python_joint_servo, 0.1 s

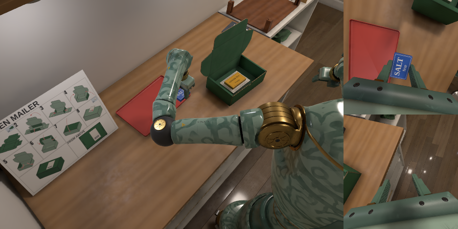R joints 27 -10 -22 113 38 -139 73, 499 -97 142, 52 -3 -86, -8 -100 -1, 60. L joints -6 71 16 104 112 -111 9, 372 513 130, 11 -7 -99, -58 -82 -1, 44. Torso joints 381. Base. Camera -365 469 989, 58 7 -81, 11 -99 0
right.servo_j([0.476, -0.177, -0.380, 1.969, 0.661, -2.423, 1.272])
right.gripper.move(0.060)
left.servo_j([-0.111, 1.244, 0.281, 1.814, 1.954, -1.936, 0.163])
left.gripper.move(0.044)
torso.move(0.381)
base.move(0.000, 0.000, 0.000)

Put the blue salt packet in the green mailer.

right.servo_j([0.476, -0.175, -0.380, 1.968, 0.662, -2.420, 1.271])
left.servo_j([0.080, 1.278, 0.025, 1.916, 1.940, -1.882, 0.289])
left.gripper.move(0.034)
